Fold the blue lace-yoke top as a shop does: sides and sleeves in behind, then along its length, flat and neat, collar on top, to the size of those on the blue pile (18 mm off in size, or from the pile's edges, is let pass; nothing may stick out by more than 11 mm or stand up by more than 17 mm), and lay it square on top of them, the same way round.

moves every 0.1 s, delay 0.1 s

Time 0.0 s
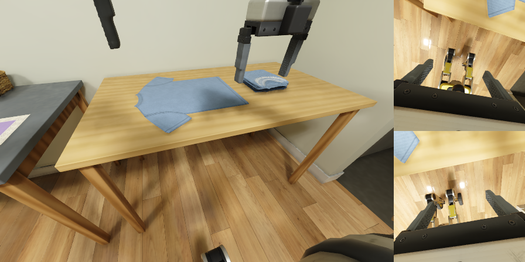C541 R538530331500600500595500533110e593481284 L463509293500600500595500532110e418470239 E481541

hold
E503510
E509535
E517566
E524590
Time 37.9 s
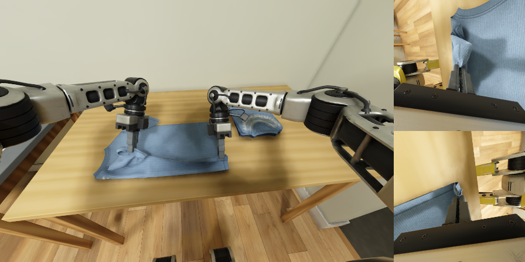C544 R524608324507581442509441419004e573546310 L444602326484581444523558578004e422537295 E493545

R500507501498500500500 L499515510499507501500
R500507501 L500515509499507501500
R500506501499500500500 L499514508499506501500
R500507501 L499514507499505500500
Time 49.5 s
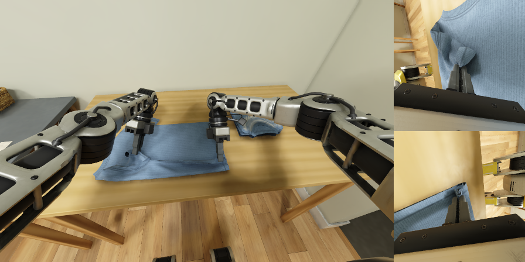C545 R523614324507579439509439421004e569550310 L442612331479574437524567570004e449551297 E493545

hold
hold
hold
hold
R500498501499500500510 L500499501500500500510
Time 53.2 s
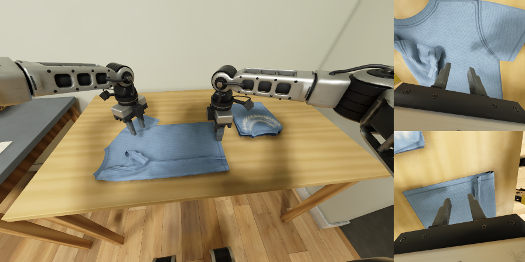C544 R521598343501600497511497401038e583535308 L443599350498600496543504590038e412523291 E493545

R500499500501500500500 L500498501
hold
R500500500
L500501499500500500505
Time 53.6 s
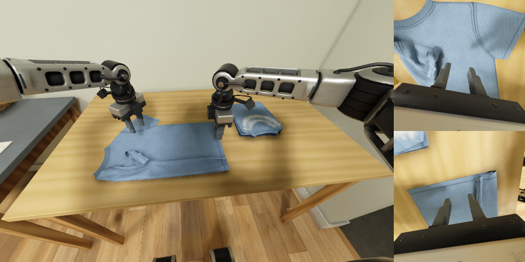C544 R521597343500600500511500401038e584535308 L443597351500600500544500590038e411523290 E493545

L497502492
L494503485500500500510
L492503481
L491505479500500500505
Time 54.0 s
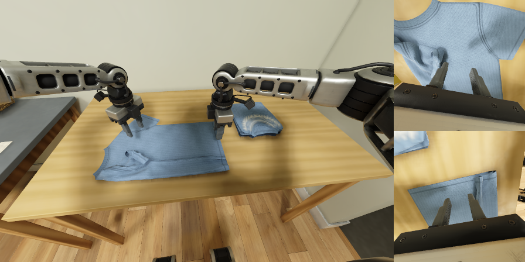C544 R521597343500600500511500401038e584535308 L441598347500600500544500590048e408522288 E493545

L492507479
L492508480500500500504
L493510482
L494511485
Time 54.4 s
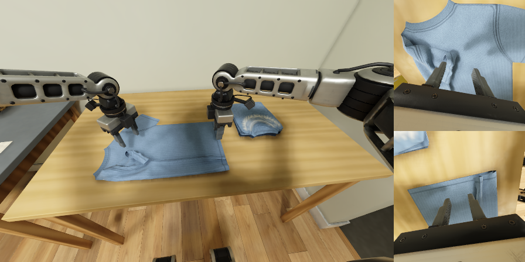C544 R521597343500600500511500401038e584535308 L438601338500600501544499590057e400521283 E493545

L495513488
L497514491499500500503
L498515494
L499516497
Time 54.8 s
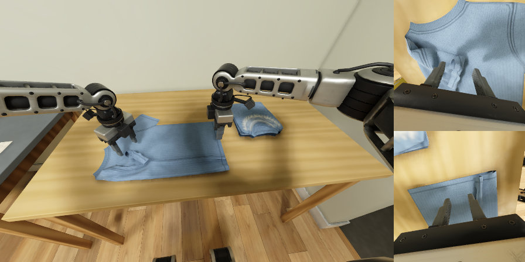C544 R521597343500600500511500401038e584535308 L436607333500600500544500590060e397523280 E493545

L499516499
L500514500
L500512500
L500510500
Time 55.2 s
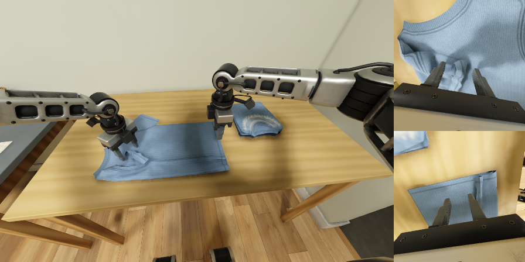C544 R521597343500600500511500401038e584535308 L436613333500600500544500590060e397526281 E493545

L500506500
Le501499501
hold
hold
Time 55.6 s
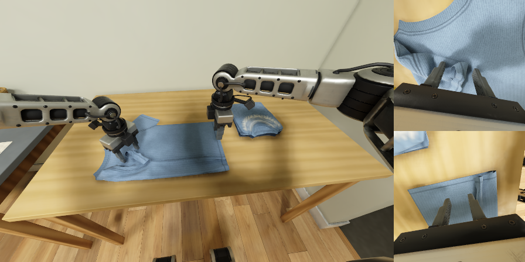C544 R521598343500600500511500401038e584535308 L436616333500600500544500590060e398528281 E493545

L500500500500501500488
L500500501501501500476
L501499502
L501500502500500500488
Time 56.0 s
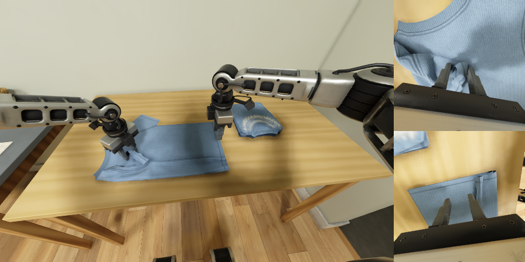C544 R521598343500600500511500401038e584535308 L436616333500600500545500589036e398528282 E493545

L502500503
L502500503500500500490
L501500503500500500490
L501500502500500500497
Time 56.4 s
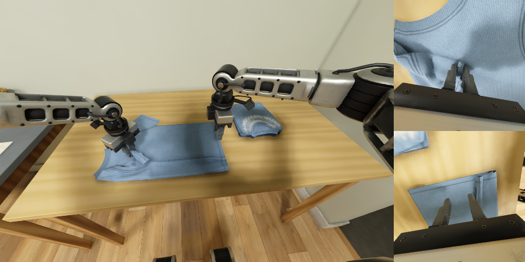C544 R521598343500600500511500401038e584535308 L436616334500600500545500589014e399528282 E493545

hold
hold
L500500500500500500494
L500500501500500500494
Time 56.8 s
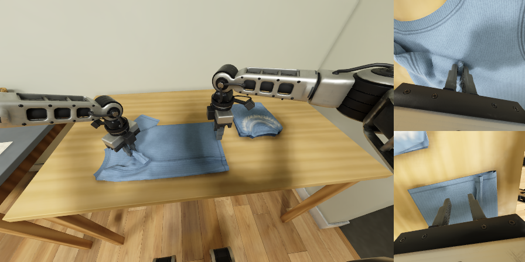C544 R521598343500600500511500401038e584535308 L437616335500600500545500589004e399528283 E493545

hold
hold
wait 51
L499500502
L498499505
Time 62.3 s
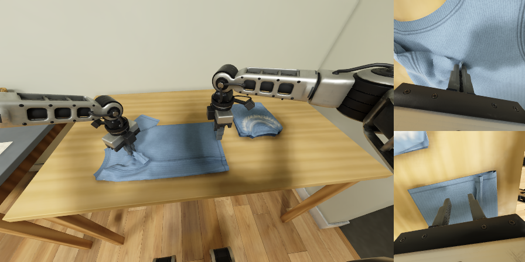C544 R521598343500600500511500401038e584535308 L436616335500600500545500589004e399528283 E493545

L497499506
L496499507
L496499508
L496498508
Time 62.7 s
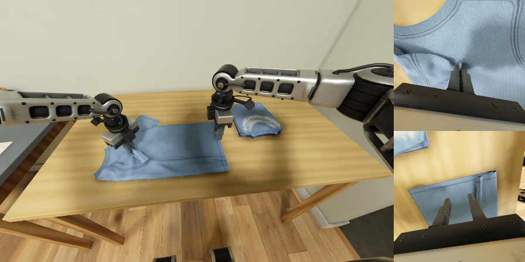C544 R521598343500600500511500401038e584535308 L435616338500600500545500589004e400529283 E493545

L496499507
L497499506
hold
hold
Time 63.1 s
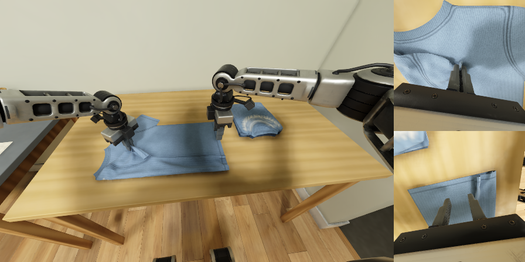C544 R521598343500600500511500401038e584535308 L434615340500600500545500589004e401530284 E493545

hold
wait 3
L500500498500499500500
L501500497
L501501496
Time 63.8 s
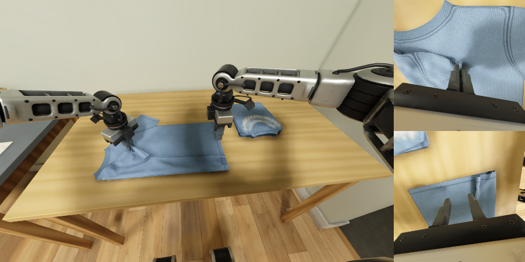C544 R521598343500600500511500401038e584535308 L434615340500600500544500590004e401529284 E493545

L500501496500500500508
L499501497
L500501499500500500522
L501501502
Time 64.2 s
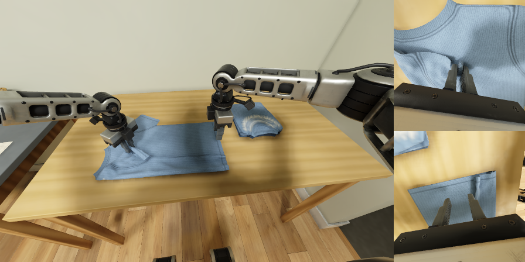C544 R521598343500600500511500401038e584535308 L434615339500600500544500590026e400529283 E493545

L501500504500500500516
L502500506
L502500506500500499516
L502500507
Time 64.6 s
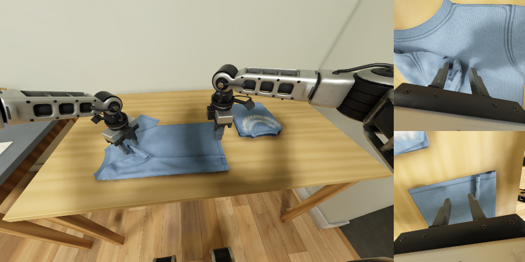C544 R521598343500600500511500401038e584535308 L434616340500600500544500590058e401530284 E493545

L502500506500500500500
L502500504
hold
hold
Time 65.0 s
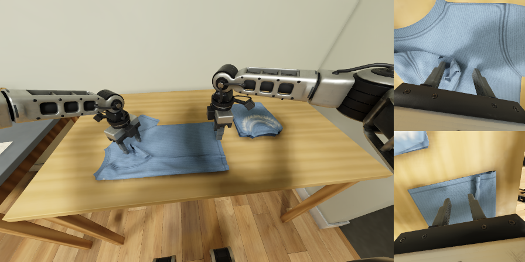C544 R521598343500600500511500401038e584535308 L435615343500600500544500590060e403530285 E493545

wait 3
L502499496
L505499493
L508499491
L509499491
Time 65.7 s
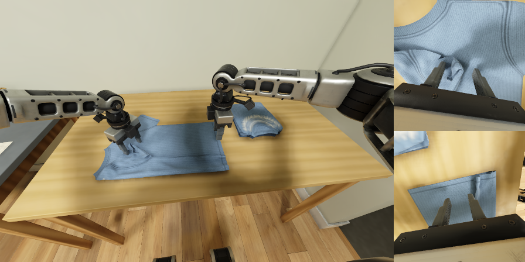C544 R521598343500600500511500401038e584535308 L436615341500600500544500590060e402530285 E493545

L509499491
L510499491e502493501
L512500491e504495503
L513500492
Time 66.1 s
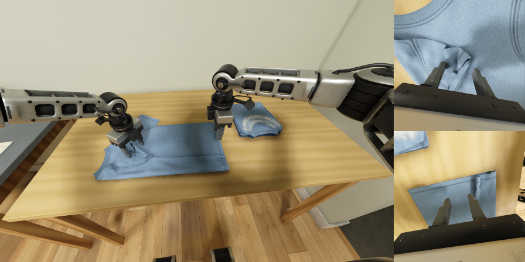C544 R521598343500600500511500401038e584535308 L440614337500600500544500590060e402528285 E493545

L513501493
L513502494
L511502498
L508502503
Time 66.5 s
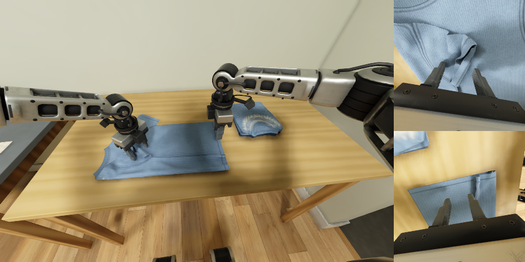C544 R521597343500600500511500401038e584535308 L446615334500600500544500590060e403527286 E493545

L506501508
L505501510
L504500511
L504500510
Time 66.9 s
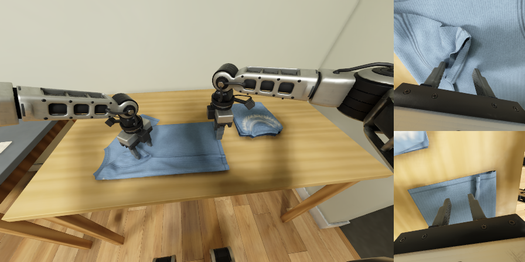C544 R521597343500600500511500401038e584535308 L449615337500600500544500590060e406528288 E493545

L505500510
L506501510
L505501510
L505500509
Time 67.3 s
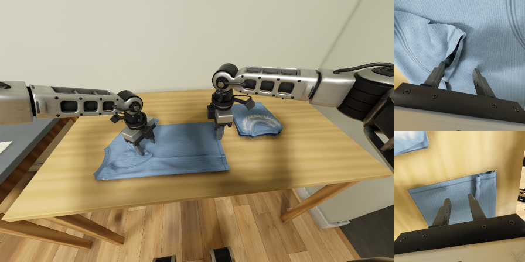C544 R521597343500600500511500401038e584535308 L451615341500600500544500590060e410529290 E493545

L504500509500500501500
L504500509
L505500509
L505500509
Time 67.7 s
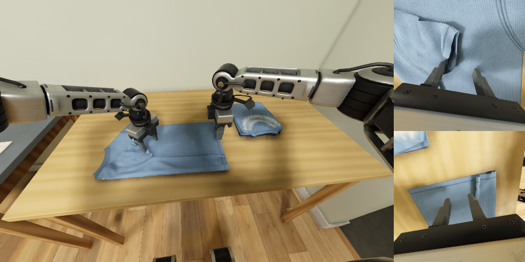C544 R521597343500600500511500401038e584535308 L452615345499600500544500590060e414531292 E493545

L504500508
L503500508
L503500507
L503500506
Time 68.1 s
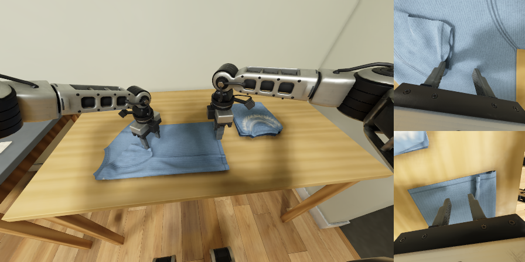C544 R521597343500600500511500401038e584535308 L454615349500600500544500590060e418532294 E493545

hold
hold
hold
R500500501 L502500504500500499500
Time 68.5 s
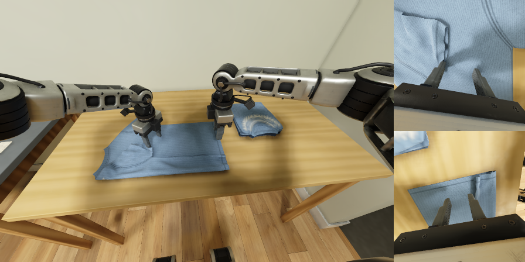C544 R521597343500600500511500401038e584535308 L455615350500600500545500590060e419533294 E493545

R500501502 L505500508
L507500510
R500501502 L506499510
R501501502 L502498509
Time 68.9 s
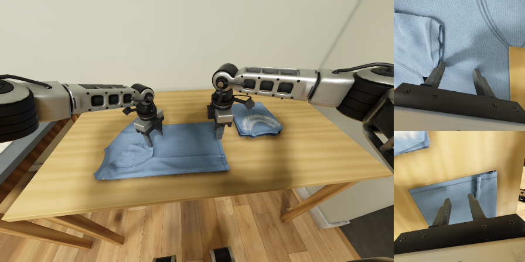C544 R521598344500600500511500401038e583535308 L457615353500600500545500590060e422534296 E493545

R500501502500500500497 L499496508500500500495
R500502503 L496491507
R500502503 L494487506500500500491
R500501503 L491485505
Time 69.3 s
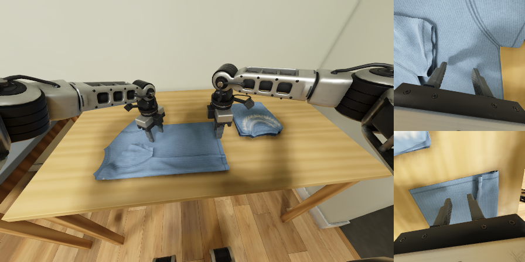C544 R521598345500600500511500401035e583535308 L457613357500600500545500590055e425535296 E493545

R500501503 L489485505500500500496
R500501503 L487486505
R500501503 L484488504500500500495
R500501502 L481488503
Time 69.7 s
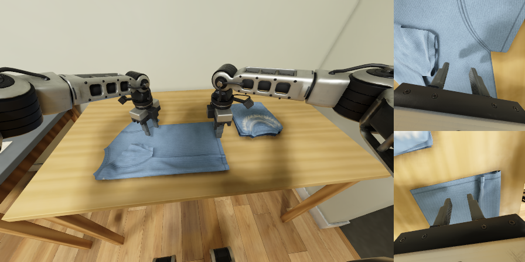C544 R521599346500600500511500401035e582535308 L452607359500600500544500590045e424532296 E493545

R500502502500500500497 L478489502500500500496
R500502502 L477490502
R500501503 L477491502500499500496
L478492501
